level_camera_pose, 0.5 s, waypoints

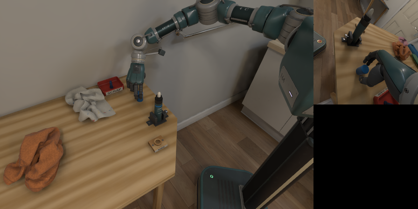R -55 624 701, 0 100 0, -10 0 -99, 45, tips 15 17 124, 24 77 125, 6 77 125, -10 40 66, -21 39 60. Base. Camera 1469, 3 71 71, 100 -4 0
R486656425500600500490500401045t500500500i500500500m500500500r500500500l500500500 B500500500

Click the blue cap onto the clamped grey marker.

R486659425500600500490500401033t500505500i500495500m500495500r500501499l500499500
